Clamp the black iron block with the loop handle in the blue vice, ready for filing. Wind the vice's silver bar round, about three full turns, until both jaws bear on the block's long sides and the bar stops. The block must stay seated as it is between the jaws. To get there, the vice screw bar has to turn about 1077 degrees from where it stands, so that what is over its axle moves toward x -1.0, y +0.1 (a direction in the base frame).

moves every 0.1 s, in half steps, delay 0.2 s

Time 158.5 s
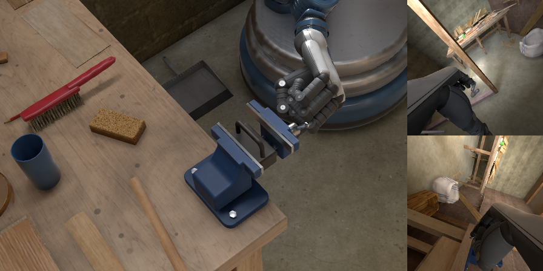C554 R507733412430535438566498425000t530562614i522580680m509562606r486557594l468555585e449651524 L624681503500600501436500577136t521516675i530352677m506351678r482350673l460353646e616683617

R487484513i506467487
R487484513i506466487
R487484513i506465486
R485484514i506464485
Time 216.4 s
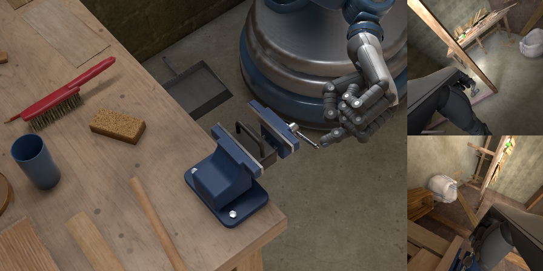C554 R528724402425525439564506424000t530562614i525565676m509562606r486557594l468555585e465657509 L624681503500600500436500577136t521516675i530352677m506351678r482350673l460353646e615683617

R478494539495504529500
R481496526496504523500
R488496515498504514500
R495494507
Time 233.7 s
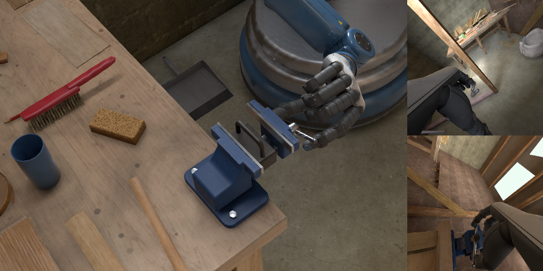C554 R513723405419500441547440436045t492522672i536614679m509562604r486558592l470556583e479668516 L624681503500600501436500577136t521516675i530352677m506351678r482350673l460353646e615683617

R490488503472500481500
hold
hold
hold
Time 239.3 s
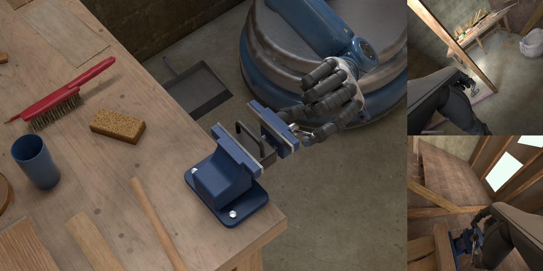C554 R513723405419500441539426445045t495522673i538615679m509562604r486558592l470556583e485670516 L624681503500600501436500577136t521516675i530352677m506351678r482350673l460353646e615683617

R487484505472496485500
R485484506472496485500
R485484506472498485500
R487486505472498485500
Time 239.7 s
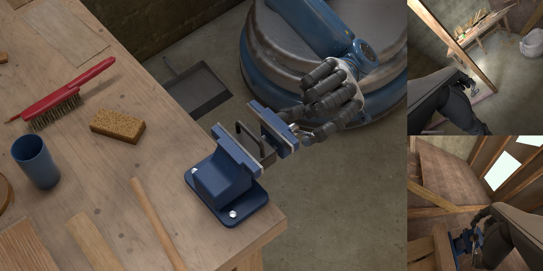C554 R513723405419500441539425447045t495522673i538615679m509562604r486558592l470556583e486671516 L624681503500600501436500577136t521516675i530352677m506351678r482350673l460353646e615683617

hold
R487484505472496485500
hold
R485486506472498485500
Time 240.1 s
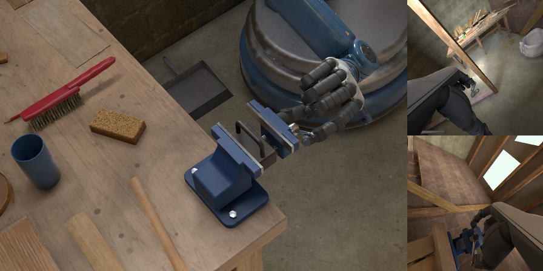C554 R513723405419499441538424448044t495522673i539615679m509562604r486558592l470556583e487671516 L624681503500600501436500577136t521516675i530352677m506351678r482350673l460353646e615683617

hold
R487486505472498485500
hold
R487486505472496483500
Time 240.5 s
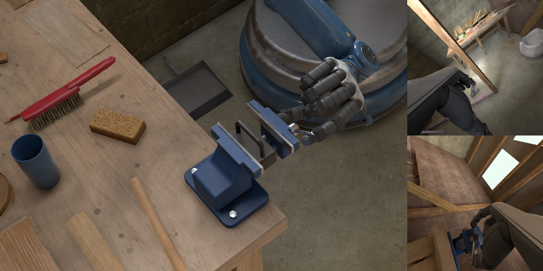C554 R513723405419499441538423449044t495523673i539615679m509562604r486558592l470556583e488671516 L624681503500600501436500577136t521516675i530352677m506351678r482350673l460353646e615683617

hold
hold
R485486506472498485500
hold
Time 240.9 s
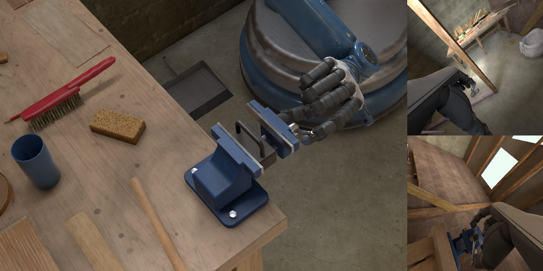C554 R513723405419500441537421450044t494523673i539615679m509562604r486558592l470556583e488671516 L624681503500600501436500577136t521516675i530352677m506351678r482350673l460353646e615683617

R485486506472498485500
hold
R485486508472498485500
hold
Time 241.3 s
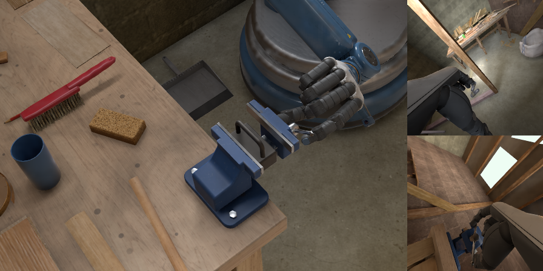C554 R513723405419500441536420451044t495523673i539615679m509562604r486558592l470556583e489672516 L624681503500600501436500577136t521516675i530352677m506351678r482350673l460353646e615683617

R487486505472496483500
hold
R485486506472498485500
R485486506472498485500
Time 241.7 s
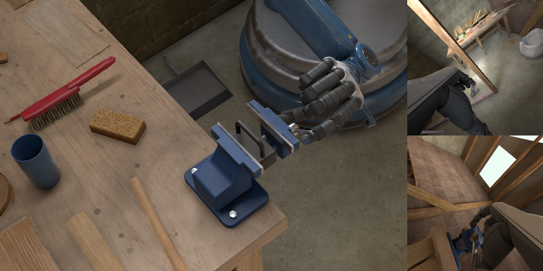C554 R513723405419500441535419452044t494523672i539615679m509562604r486558592l470556583e489672515 L624681503500600501436500577136t521516675i530352677m506351678r482350673l460353646e615683617

hold
hold
R485486506472498485500
R485486506470498485500
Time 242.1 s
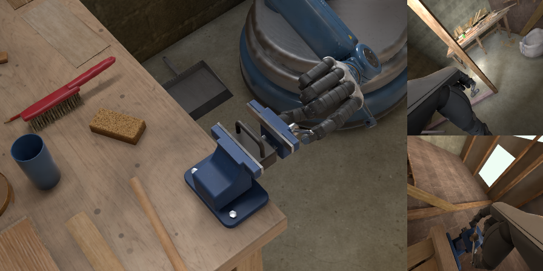C554 R513723405419500441534419453044t495523673i539615679m509562604r486558592l470556583e490672515 L624681503500600501436500577136t521516675i530352677m506351678r482350673l460353646e615683617

Re538512500
R485486508472496485500
R483486508472496483500
R483486508470498483500
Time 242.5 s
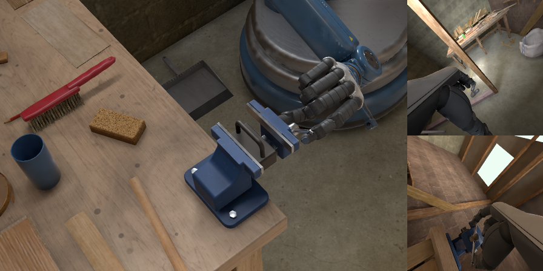C554 R513723405419499441534418455044t495522673i540614679m509562604r486558592l470556583e491673516 L624681503500600501436500577136t521516675i530352677m506351678r482350673l460353646e615683617

R485486508470498485500
R485486506470498485500
hold
R483486508470496485500
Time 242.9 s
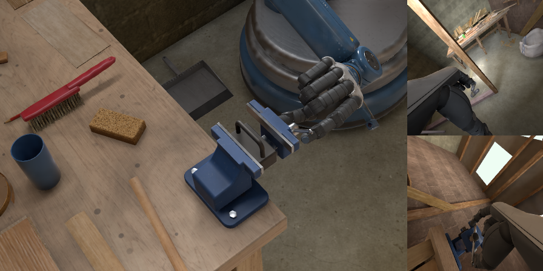C554 R513723405419499441532416456044t495523673i541614679m509562604r486558592l470556583e492673517 L624681503500600501436500577136t521516675i530352677m506351678r482350673l460353646e615683617

R483486508470496485500
R483486508470498483500
hold
R483486506470496485500
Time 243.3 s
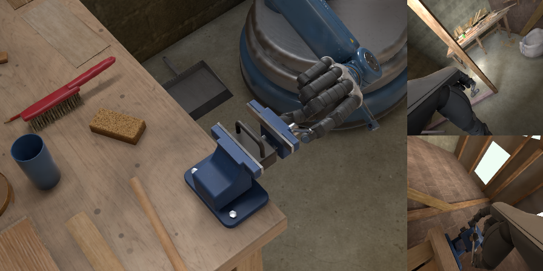C554 R513723406419499441531415458043t495524672i542614679m509562604r486558592l470556583e493673516 L624681503500600501436500577136t521516675i530352677m506351678r482350673l460353646e615683617

R483486506470496485500
R483486506470498485500
R483486506470498485500e544510495
R483486506470496485500e544510499
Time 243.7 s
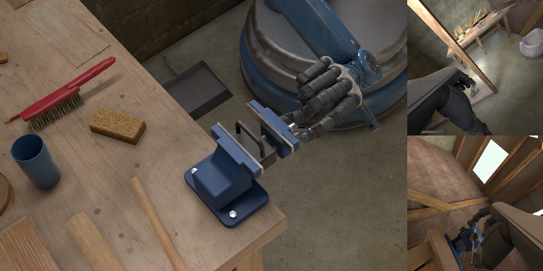C554 R513722406419499441530413460043t495524672i543614679m509562604r486558592l470556583e493674516 L624681503500600501436500577136t521516675i530352677m506351678r482350673l460353646e615683617

R483488508470496485500e544510499
R483488508470498485500e544508493
R483488508470498485500e541506490
hold
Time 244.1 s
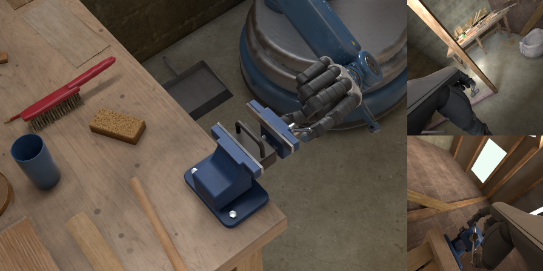C554 R513722406419498441530412462042t495524672i544614679m509562604r486558592l470556583e496675518 L624681503500600501436500577136t521516675i530352677m506351678r482350673l460353646e615683617

R483486508472496485500
R483486506470496483500
hold
hold
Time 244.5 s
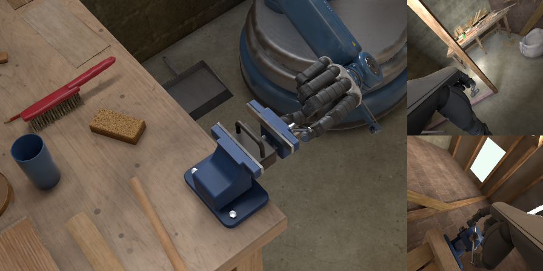C554 R513722406419498441529412463042t495525673i544614679m509562604r486558592l470556583e497675519 L624681503500600501436500577136t521516675i530352677m506351678r482350673l460353646e615683617

R483488508472498485500
hold
R483488506472498485500
R483488506470498485500
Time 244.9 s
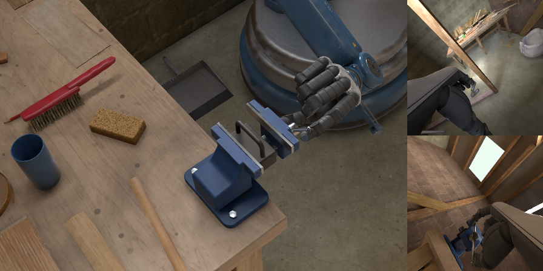C554 R513722406420498441528411465041t495525673i544614679m509562604r486558592l470556583e497676519 L624681503500600501436500577136t521516675i530352677m506351678r482350673l460353646e615683617

hold
R483486506472498485500
R483488508
R483488508472498485500
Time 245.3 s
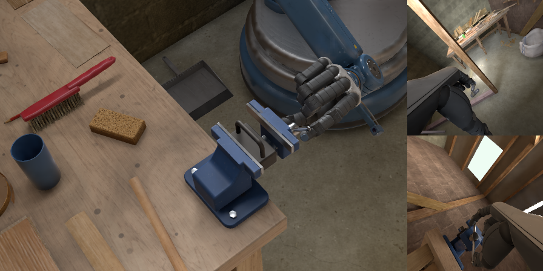C554 R513722406419498441527410466040t496527673i544614679m509562604r486558592l470556583e499676518 L624681503500600501436500577136t521516675i530352677m506351678r482350673l460353646e615683617

hold
R483488508472498485500
hold
R483488508472498485500
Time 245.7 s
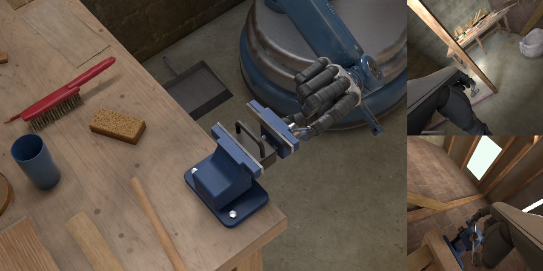C554 R513722406420498441526409468040t496526673i545614679m509562604r486558592l470556583e499676518 L624681503500600501436500577136t521516675i530352677m506351678r482350673l460353646e615683617

hold
R483488506472498485500
hold
R483488508472498485500
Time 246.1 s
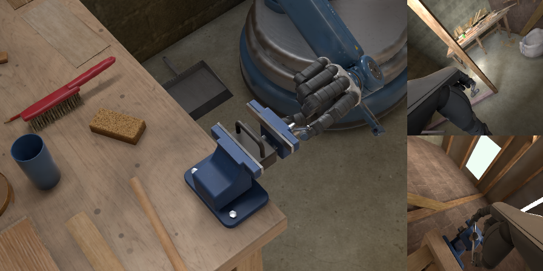C554 R513722406420498441525409469040t496526672i545614679m509562604r486558592l470556583e500676518 L624681503500600501436500577136t521516675i530352677m506351678r482350673l460353646e615683617

R483488508472498485500
R483488506472498485500
R483488508472498485500
R483488508472498485500e547504489
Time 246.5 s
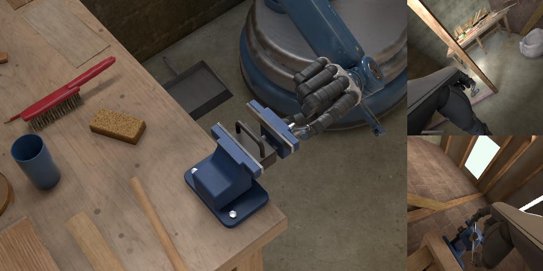C554 R513722406420498441524408470040t495526672i545614679m509562604r486558592l470556583e500676518 L624681503500600501436500577136t521516675i530352677m506351678r482350673l460353646e615683617

R483488506472498485500e550506493
R483490508472498485500e549506491
hold
hold
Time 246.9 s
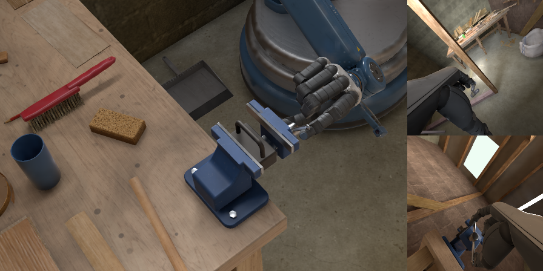C554 R513722406420498441524407471040t495526672i545613679m509562604r486558592l470556583e502677519 L624681503500600501436500577136t521516675i530352677m506351678r482350673l460353646e615683617

R483488508472498485500
hold
R483490506472498485500
hold
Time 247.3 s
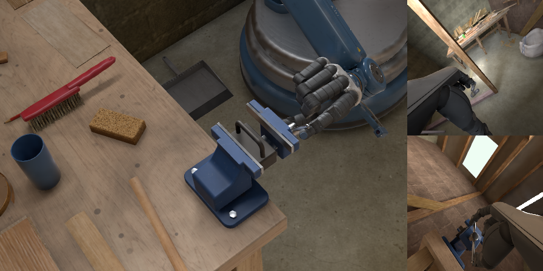C554 R513722406420498441523407472040t495526672i545613679m509562604r486558592l470556583e503677520 L624681503500600501436500577136t521516675i530352677m506351678r482350673l460353646e615683617

R483490506472498485500
R483490506470498485500
hold
R483490506472498485500
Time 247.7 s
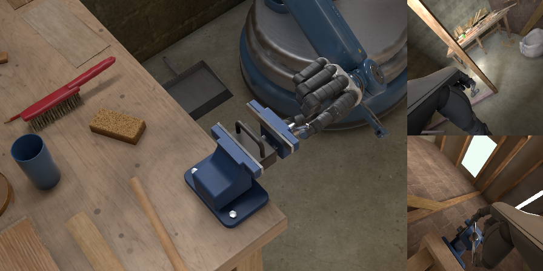C554 R513722406420498441522406474040t495526672i545613679m509562604r486558592l470556583e504677519 L624681503500600501436500577136t521516675i530352677m506351678r482350673l460353646e615683617

R483488506472498485500
hold
R483490506470498487500
R483490506470498485500
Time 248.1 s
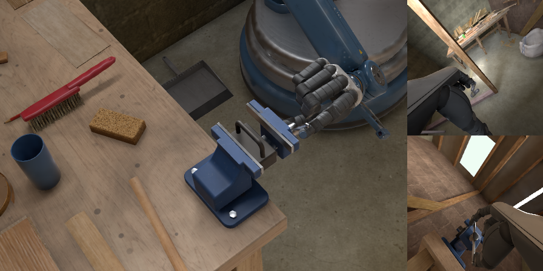C554 R513722405420498441521405475040t495526672i545613679m509562604r486558592l470556583e505677519 L624681503500600501436500577136t521516675i530352677m506351678r482350673l460353646e615683617

hold
R483490506472500487500
R483490506470500487500
hold
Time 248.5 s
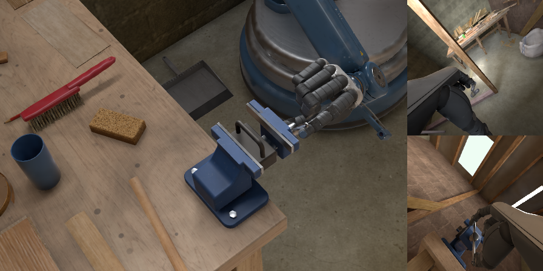C554 R513722405420498440520405477040t494526672i545613679m509562604r486558592l470556583e506677518 L624681503500600501436500577136t521516675i530352677m506351678r482350673l460353646e615683617

R483490506472498487500
R481490506472498485500
hold
R483490506470500487500
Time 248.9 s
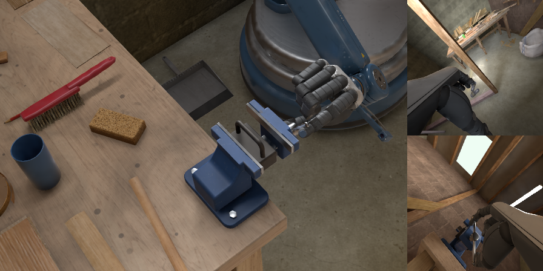C554 R513722405420497440519404479039t493527672i545613679m509562604r486558592l470556583e508677518 L624681503500600501436500577136t521516675i530352677m506351678r482350673l460353646e615683617

hold
hold
R481490506472498487500
hold
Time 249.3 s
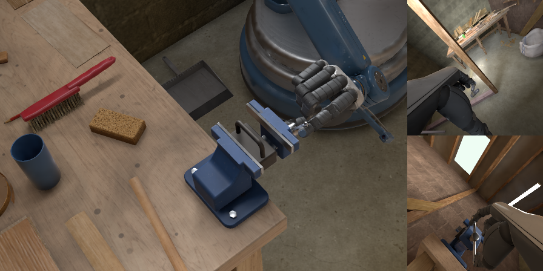C554 R513722405420497441518403481039t492527672i545613679m509562604r486558592l470556583e509677517 L624681503500600501436500577136t521516675i530352677m506351678r482350673l460353646e615683617

hold
R481490506475500489500
R481490506472500487500
hold
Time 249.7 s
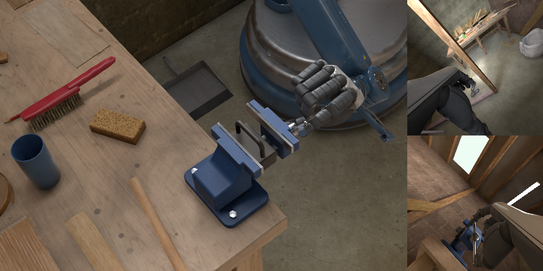C554 R513722405420497440517403482039t492527671i545613679m509562604r486558592l470556583e510677517 L624681503500600501436500577136t521516675i530352677m506351678r482350673l460353646e615683617

hold
R481490506473500489500
hold
R481490506472500487500
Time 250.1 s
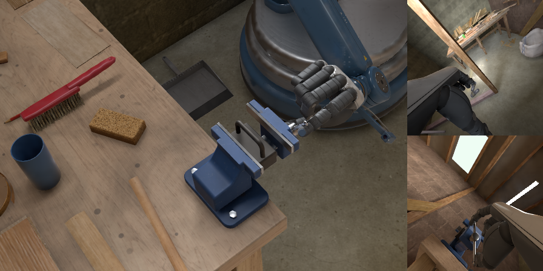C554 R513722405420497440516403484039t492527671i545613679m509562604r486558592l470556583e510677516 L624681503500600501436500577136t521516675i530352677m506351678r482350673l460353646e615683617

hold
R481490508
hold
R481490508473502489500
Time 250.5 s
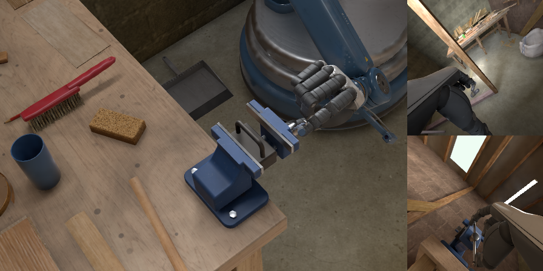C554 R513722405420497440514402485039t492527671i545613679m509562604r486558592l470556583e511677516 L624681503500600501436500577136t521516675i530352677m506351678r482350673l460353646e615683617

hold
R481490508472500487500
R481490508
hold
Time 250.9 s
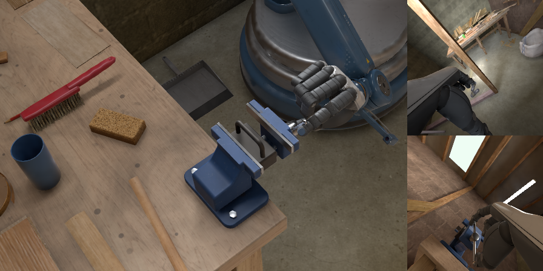C554 R513722405420497441514402487039t492527671i545613679m509562604r486558592l470556583e513677515 L624681503500600501436500577136t521516675i530352677m506351678r482350673l460353646e615683617

R481490508475500489500
hold
R481490508473502489500
hold
R481490508475500489500
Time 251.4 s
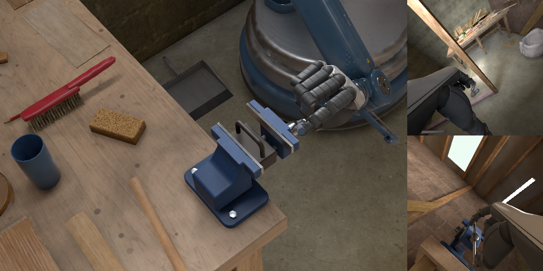C554 R513722405420497440513402488039t492527671i545613679m509562604r486558592l470556583e513677515 L624681503500600501436500577136t521516675i530352677m506351678r482350673l460353646e615683617

R481490508474500487500
hold
R481490508473502489500
hold
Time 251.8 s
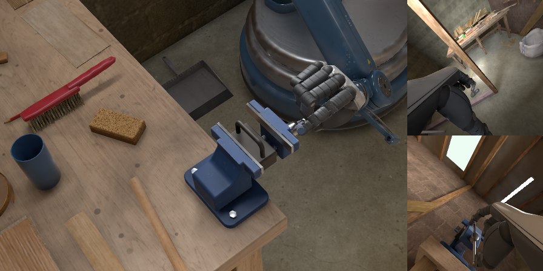C554 R513722405420497440511401489038t492527671i545613679m509562604r486558592l470556583e514677515 L624681503500600501436500577136t521516675i530352677m506351678r482350673l460353646e615683617

R481490508
R481490508475500489500
hold
R481490508473502489500
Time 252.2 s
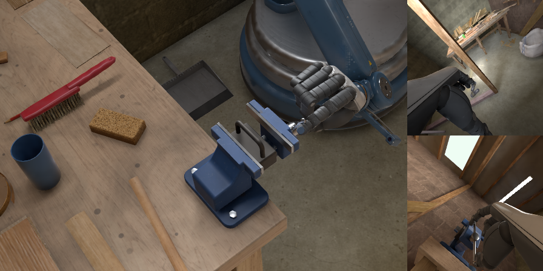C554 R513722405420497440511401491038t491528671i545613679m509562604r486558592l470556583e515677514 L624681503500600501436500577136t521516675i530352677m506351678r482350673l460353646e615683617

hold
R481490508475502489500
hold
R479490508475502489500
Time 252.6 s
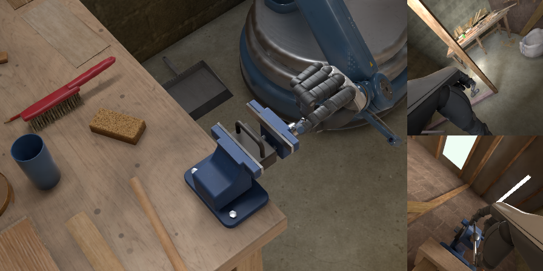C554 R513722405420497440510401493038t491528671i545613679m509562604r486558592l470556583e516676513 L624681503500600501436500577136t521516675i530352677m506351678r482350673l460353646e615683617

hold
R481490508475502489500
R481490508475502489500
R481490508475502489500
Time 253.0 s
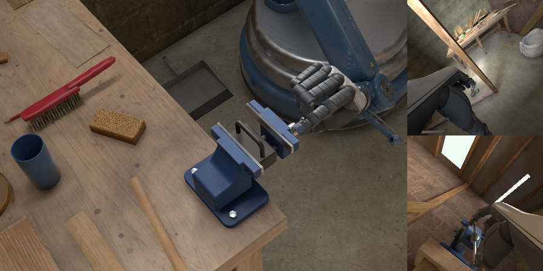C554 R513722405420497440509401494038t491528671i545613679m509562604r486558592l470556583e517676513 L624681503500600501436500577136t521516675i530352677m506351678r482350673l460353646e615683617

R481490508475502489500
R481490508475502489500
R481490508475502489500
R481490510475502489500
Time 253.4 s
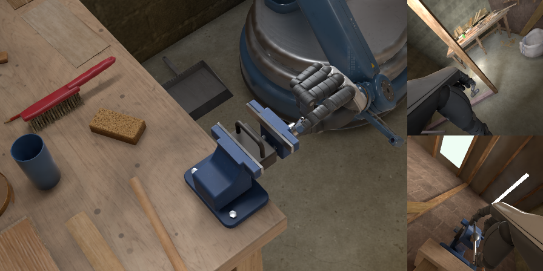C554 R513722405420497440508400495038t491528671i545613679m509562604r486558592l470556583e518676513 L624681503500600501436500577136t521516675i530352677m506351678r482350673l460353646e615683617

R481490510475502489500
hold
R479490510475504489500
hold
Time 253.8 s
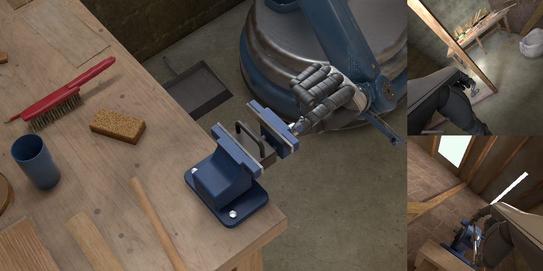C554 R513722405420497440507400496038t491528671i545613679m509562604r486558592l470556583e518676512 L624681503500600501436500577136t521516675i530352677m506351678r482350673l460353646e615683617

hold
R481490510475502489500
hold
hold
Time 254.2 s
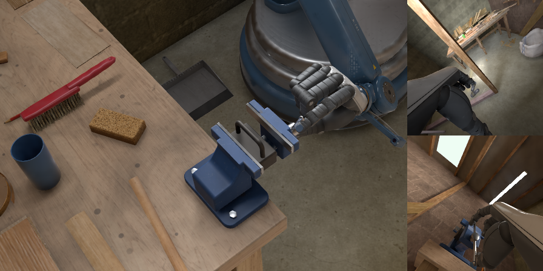C554 R513722405420497440506400498038t491528671i545613679m509562604r486558592l470556583e519676512 L624681503500600501436500577136t521516675i530352677m506351678r482350673l460353646e615683617

R481490508488504499500t522488505i478505500
R481490508501504506500t521487505i478506500r500500501
R481490508505502512500t521486504i480508499m500500501l500500501
R483490510505498512500t519486504i483508499m500500502r500500502
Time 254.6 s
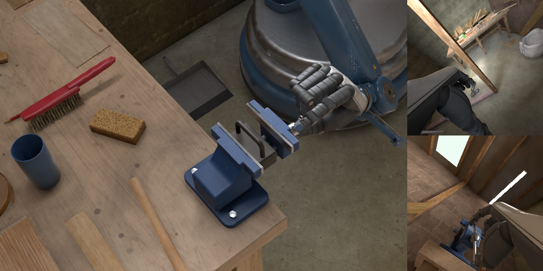C554 R513722405420497440505400498038t491528671i545613679m509562604r486558592l470556583e518676512 L624681503500600501436500577136t521516675i530352677m506351678r482350673l460353646e615683617

R483492510507498511500t520487504i486508499
R485492510509498513500t522487503i487510498
R487494509512498515500t522487502i487510498
R489496509514496515500t522488501i487511498
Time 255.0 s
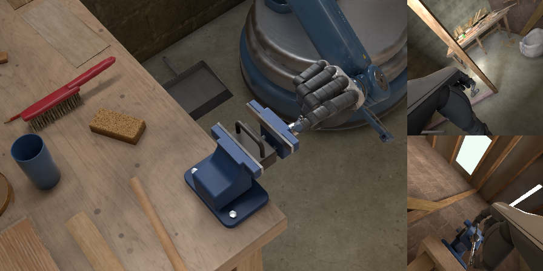C554 R513722405419497441520405477049t501519674i532616679m509562605r486558594l470556584e507677517 L624681503500600501436500577136t521516675i530352677m506351678r482350673l460353646e615683617

R493496507514496517500t524487501i488512498
R495496507516498516500t525486500i490512498
R495498507518498516500t522486500i489511498
R497500506518496518500t517487499i491512498 L500498502
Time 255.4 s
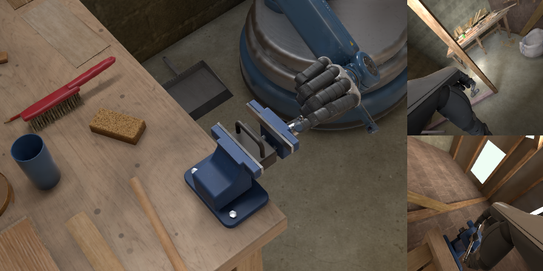C554 R513722405420497440533414461055t517515676i523619678m509562606r486558594l470556584e496676521 L624681503500600501436500577136t521516675i530352677m506351678r482350673l460353646e615683617

R501502506520496518500
R507498505520498518500t499498500i499503500 L502498502
R515500510517498512500t488514501i504485501m500500498r500500498l500500499
R522498518511498509500t487527500i506472500m500499495r500500496l500500496
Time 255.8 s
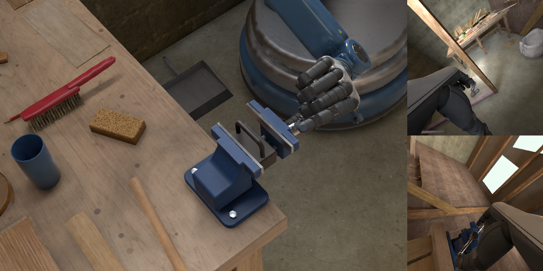C554 R512722406421496439544428447074t537501676i517631677m509562606r486558594l470556584e486674524 L624681503500600500436500577136t521516675i530352677m506351678r482350673l460353646e615683617

R527498525509498507500t493538497i506464497r500500496l501501496 L498498502
R529498527513500511500t495495500i501508500m500500502r500500502l501500502
R520498518522500516500t497493501i499510501r500500503l500500503
R509496509526500519500t498485501i499516501 L500498504
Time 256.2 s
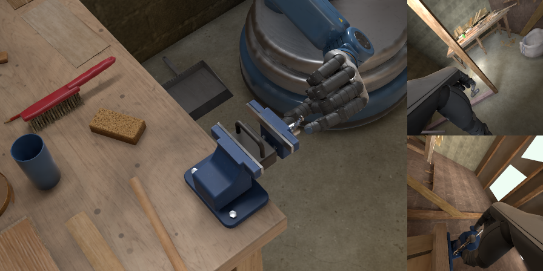C554 R517722408422496438550438440034t524526676i522603677m509561601r486557590l470556581e483674527 L624681503500600501436500577136t521516675i530352677m506351678r482350673l460353646e615683617

R500494504528500521500t499494500i500506500r500500501l500499501
R500496502530500521500t500492500i500508500
R500496502530498521500
R500496504530498521500
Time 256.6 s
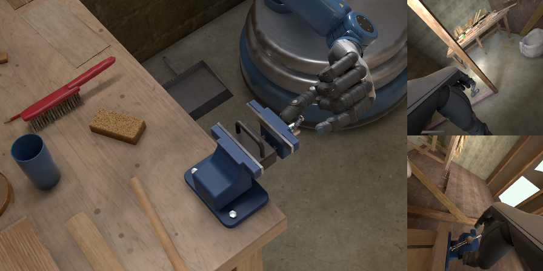C554 R519722411422497438557457430052t521516677i521617678m509562605r486557593l469556584e478672530 L624681503500600500436500577136t521516675i530352677m506351678r482350673l460353646e615683617

R500494502530500521500
R502496502530500521500
R502496502530498521500
R500496504530498521500
